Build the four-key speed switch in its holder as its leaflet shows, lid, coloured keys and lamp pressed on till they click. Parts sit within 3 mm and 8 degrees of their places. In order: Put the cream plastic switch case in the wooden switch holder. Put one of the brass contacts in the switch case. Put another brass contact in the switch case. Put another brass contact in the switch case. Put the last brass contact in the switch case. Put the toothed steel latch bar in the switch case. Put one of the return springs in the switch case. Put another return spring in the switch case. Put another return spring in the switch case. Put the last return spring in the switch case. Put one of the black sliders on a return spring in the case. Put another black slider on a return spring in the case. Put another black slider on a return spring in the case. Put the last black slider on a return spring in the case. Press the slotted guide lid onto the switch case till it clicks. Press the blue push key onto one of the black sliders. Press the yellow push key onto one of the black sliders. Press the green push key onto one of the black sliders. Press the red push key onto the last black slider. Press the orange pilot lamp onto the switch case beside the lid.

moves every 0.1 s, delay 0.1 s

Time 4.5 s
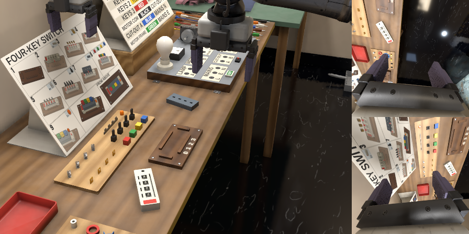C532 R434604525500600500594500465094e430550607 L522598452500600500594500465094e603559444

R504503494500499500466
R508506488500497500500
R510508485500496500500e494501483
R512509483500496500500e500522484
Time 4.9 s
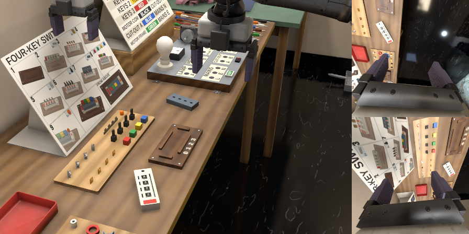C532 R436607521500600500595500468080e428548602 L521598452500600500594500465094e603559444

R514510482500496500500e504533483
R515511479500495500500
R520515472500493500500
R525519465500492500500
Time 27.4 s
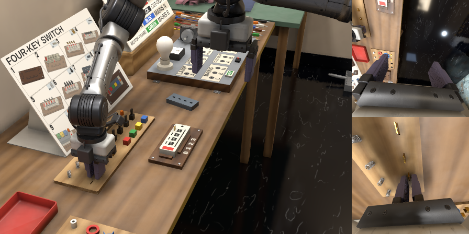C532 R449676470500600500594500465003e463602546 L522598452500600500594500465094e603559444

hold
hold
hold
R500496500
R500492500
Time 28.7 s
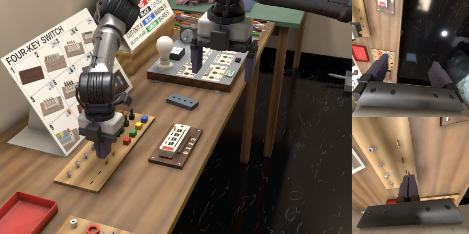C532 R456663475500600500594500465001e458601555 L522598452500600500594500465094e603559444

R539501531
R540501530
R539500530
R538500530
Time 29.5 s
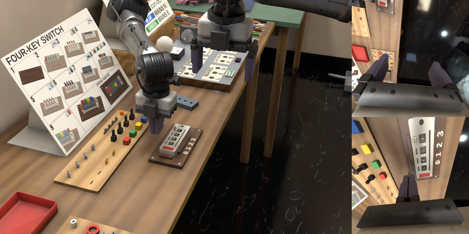C532 R488663500500600500594500465001e464607578 L522598452500600500594500465094e603559444

R514509511
R508509507
R504507503
R501505501
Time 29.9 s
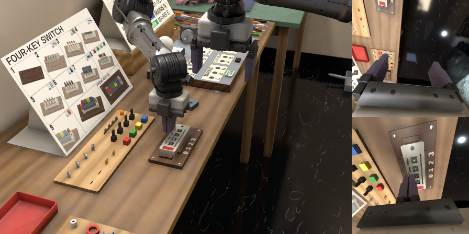C532 R495667505500600500594500465001e467609581 L522598452500600500594500465094e603559444

hold
hold
hold
hold
R500502500
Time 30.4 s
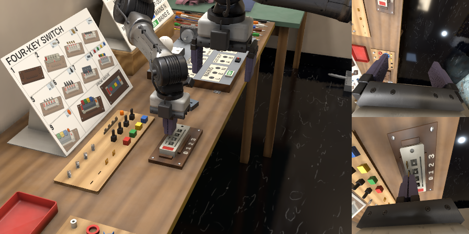C532 R495668506500600500594500465001e468609582 L522598452500600500594500465094e603559444

R500503500
R500504500
R500505500
R500505500
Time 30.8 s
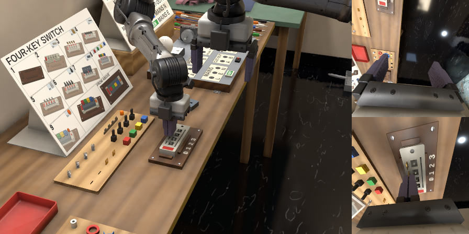C532 R495669506500600500594500465001e468609581 L522598452500600500594500465094e603559444

R500505500
R500505500
R500504500
hold
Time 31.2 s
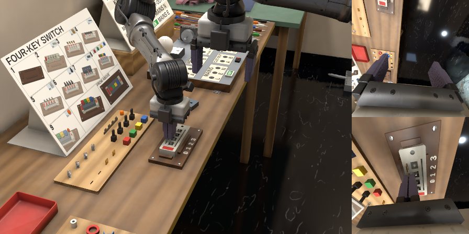C532 R495671506500600500594500465001e469609581 L522598452500600500594500465094e603559444

hold
R500500500500500500510
R500500500500500500508
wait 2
R500498500
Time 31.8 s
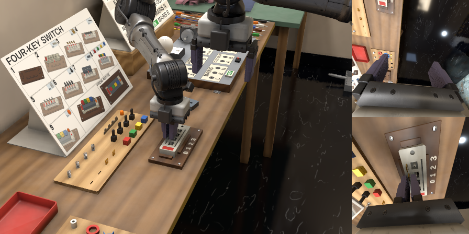C532 R495671506500600500594500465011e469609581 L522598452500600500594500465094e603559444

R500495500
R496491497
R490488493
R481488488500500500503
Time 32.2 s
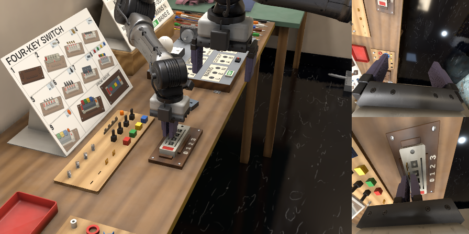C532 R495669505500600500594500465007e468609581 L522598452500600500594500465094e603559444

R472493483
R466497479
R464499477
R464500477
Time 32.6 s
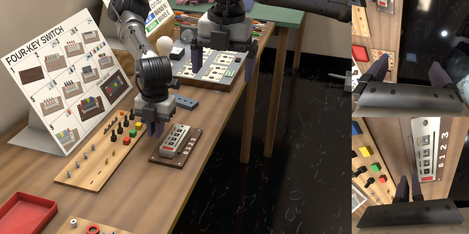C532 R484666498500600500594500465010e463607576 L522598452500600500594500465094e603559444

R464500478
R464500478
R465500478
R468501480
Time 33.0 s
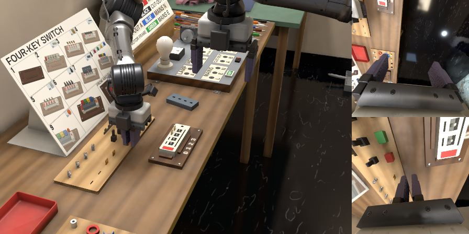C532 R468666489500600500594500465010e459604568 L522598452500600500594500465094e603559444

R472502482
R477504486
R483506489
R490506494
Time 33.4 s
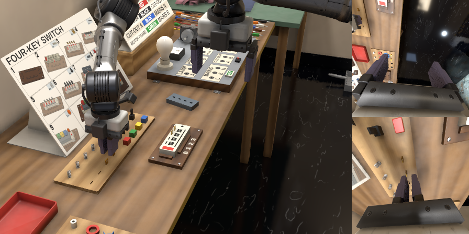C532 R456667481500600501594500465010e458602561 L522598452500600500594500465094e603559444

R496505498
R499503499
hold
hold
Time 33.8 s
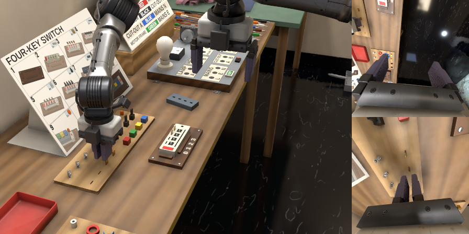C532 R453669479500600500594500465010e458602558 L522598452500600500594500465094e603559444

hold
hold
R500502501
R500505500
R500509500
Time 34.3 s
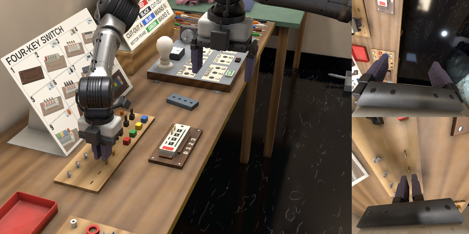C532 R453670479500600500594500465010e458602558 L522598452500600500594500465094e603559444

R500511500
R500511500
R500509500
R500506500
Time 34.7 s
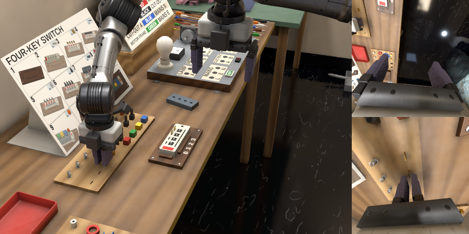C532 R453674479500600500594500465010e459603557 L522598452500600500594500465094e603559444

R500504500
hold
hold
R500500500500500500490
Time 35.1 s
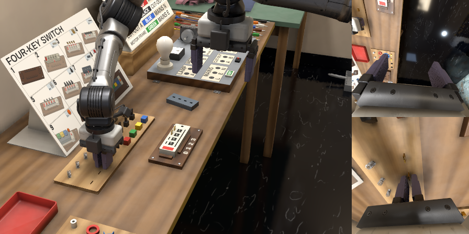C532 R453676479500600500594500465010e460603556 L522598452500600500594500465094e603559444

hold
hold
hold
hold
hold
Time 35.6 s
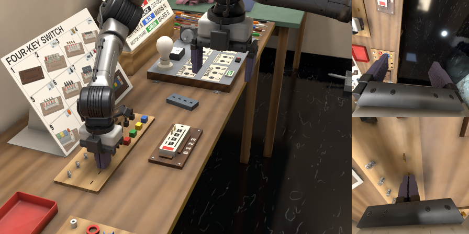C532 R453676479500600500594500465001e460603556 L522598452500600500594500465094e603559444

R500496500
R500492500
R500486500
R501481500
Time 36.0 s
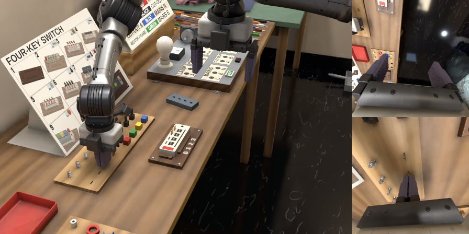C532 R453673479500600500594500465001e459603557 L522598452500600500594500465094e603559444

R504478502
R508479505
R516484509
R525489513
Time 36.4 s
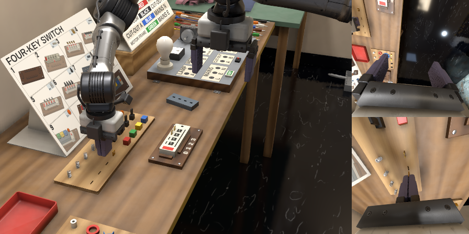C532 R456664481500600500594500465001e457602562 L522598452500600500594500465094e603559444

R534494518
R540498521
R542500522e507506519
R542501522
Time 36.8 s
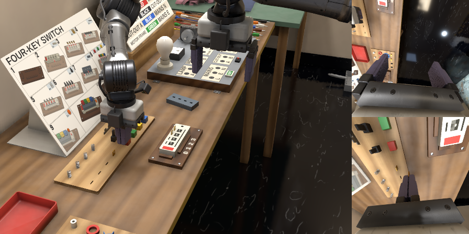C532 R471662489500600500594500465001e459604570 L522598452500600500594500465094e603559444

R540502521
R538503520
R530505516
R523507512
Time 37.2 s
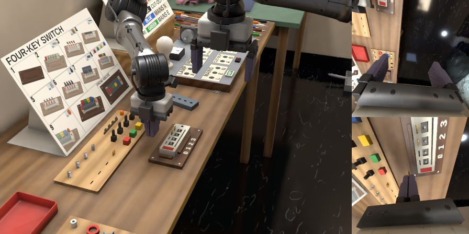C532 R487663497500600500594500465001e464607576 L522598452500600500594500465094e603559444

R515509508
R509509505
R504507502
R501505500
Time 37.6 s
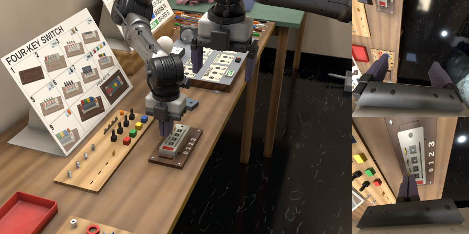C532 R493666500500600500594500465001e467609577 L522598452500600500594500465094e603559444

hold
hold
hold
R500501500
hold
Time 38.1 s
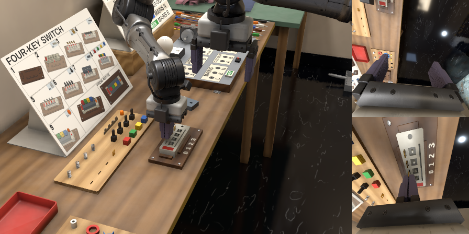C532 R493667500500600500594500465001e467609577 L522598452500600500594500465094e603559444

R501503500
R501504500
R500505500
R499505500
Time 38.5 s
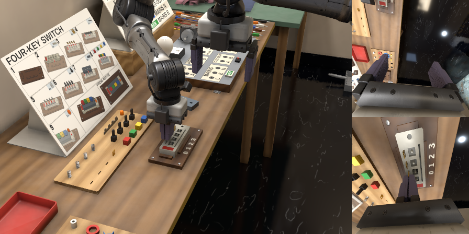C532 R493669500500600500594500465001e468609577 L522598452500600500594500465094e603559444

R500505500
R500504500
R500503500
hold
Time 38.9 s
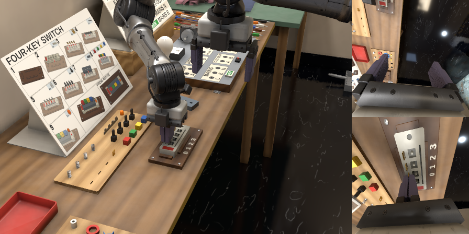C532 R493671500500600500594500465001e468610577 L522598452500600500594500465094e603559444

R500501500
hold
hold
R500500500500500500510
R500500500500500500508
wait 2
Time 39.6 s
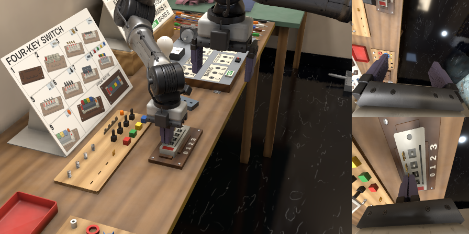C532 R493671500500600500594500465007e468610577 L522598452500600500594500465094e603559444

hold
hold
R500498500
R500495500
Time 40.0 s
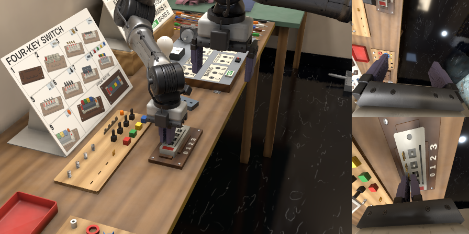C532 R493671500500600500594500465007e468610577 L522598452500600500594500465094e603559444

R496491499
R489488497
R479489493500500500503
R469493490
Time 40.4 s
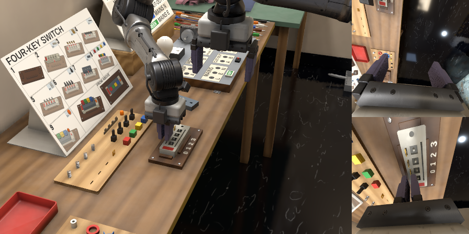C532 R491668500500600500594500465007e466609577 L522598452500600500594500465094e603559444

R463497488
R462500488
R462500488
R463500488
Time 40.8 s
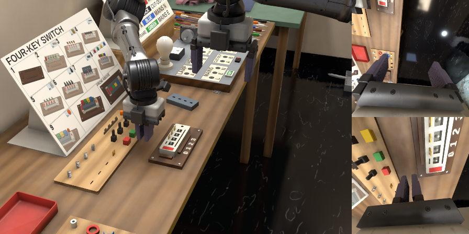C532 R475666494500600500594500465010e459604573 L522598452500600500594500465094e603559444

R465501489
R469503490
R476504492
R483506495
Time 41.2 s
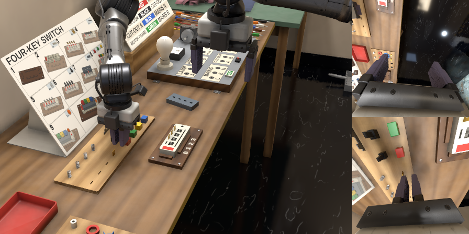C532 R462666490500600500594500465010e457602570 L522598452500600500594500465094e603559444

R489506497
R495505499
R499503499
hold
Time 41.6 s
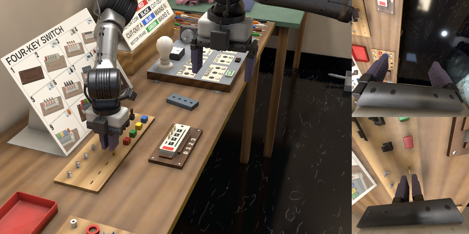C532 R456669489500600500594500465010e456601568 L522598452500600500594500465094e603559444

hold
hold
R500503500
R500506500
R500509500
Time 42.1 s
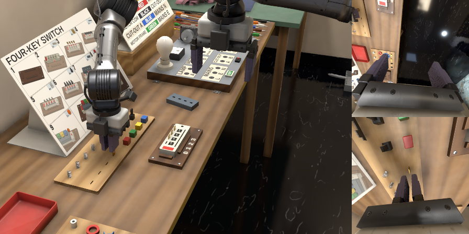C532 R456670489500600500594500465010e456602567 L522598452500600500594500465094e603559444

R500511500
R500511500
R501510500
R501507500
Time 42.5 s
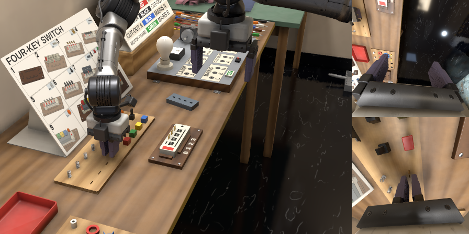C532 R456674489500600500594500465010e458603566 L522598452500600500594500465094e603559444

R500504500
hold
hold
R500500500500500500490
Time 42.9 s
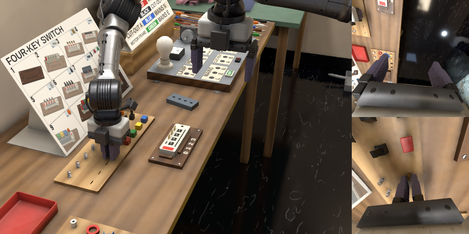C532 R456676489500600500594500465010e459603566 L522598452500600500594500465094e603559444

hold
hold
hold
hold
hold
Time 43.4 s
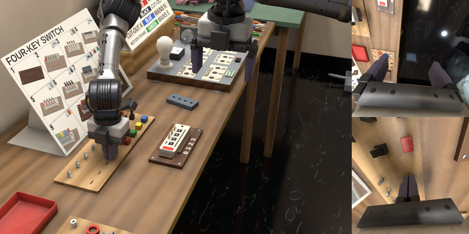C532 R456676489500600500594500465001e459603566 L522598452500600500594500465094e603559444

R500497500
R500493500
R500487500
R500483500
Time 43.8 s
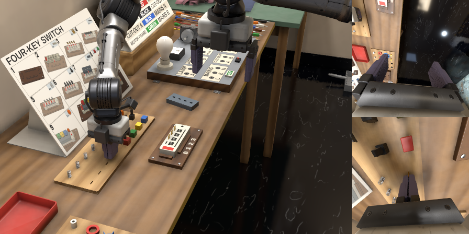C532 R457675489500600500594500465001e458603566 L522598452500600500594500465094e603559444

R502480500
R505479501
R511482502
R519487504
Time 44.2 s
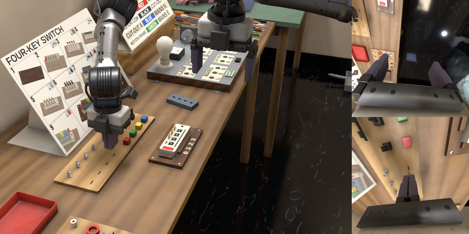C532 R458665489500600500594500465001e455601569 L522598452500600500594500465094e603559444

R530493506
R537497507
R541499507
R541500508
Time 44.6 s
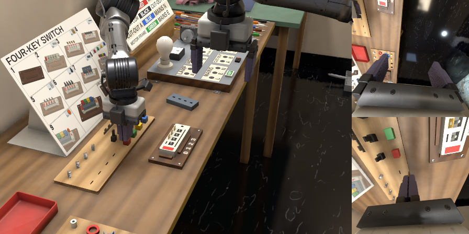C532 R469662491500600500594500465001e458603571 L522598452500600500594500465094e603559444

R538502507
R534504507
R526506505
R518508503
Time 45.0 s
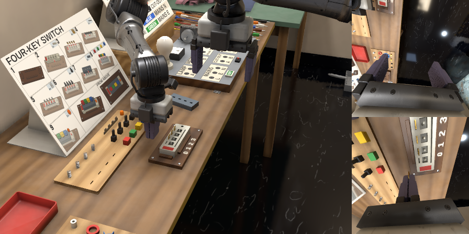C532 R485663494500600500594500465001e464607572 L522598452500600500594500465094e603559444

R511509502
R507508501
R503506501
R500504500
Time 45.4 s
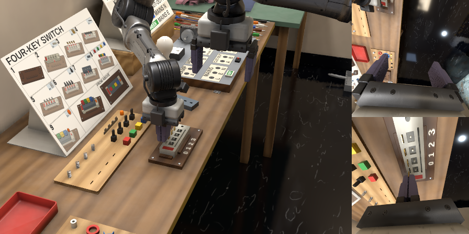C532 R491667495500600500594500465001e468609573 L522598452500600500594500465094e603559444

hold
hold
hold
R500500500
R500502500
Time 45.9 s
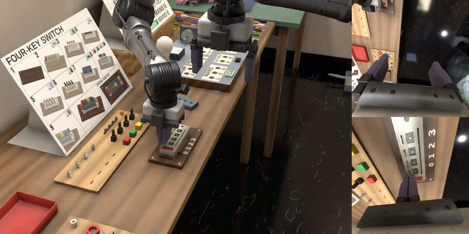C532 R491668495500600500594500465001e468610573 L522598452500600500594500465094e603559444

R500503500
R500504500
R500504499
R500505500
